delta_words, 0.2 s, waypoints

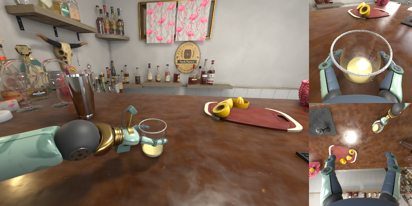R 132 -240 253, 0 100 0, -99 0 13, 83, tips 0 -50 96, 0 49 97. L -1 186 274, 75 32 58, 61 0 -79, 63, tips 0 38 97, 0 -36 97. Camera 236, 0 35 94, 100 0 0

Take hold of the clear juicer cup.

R tipaway 0 L left 1 up 5 tipaway 0 close 16t500477498i500533494
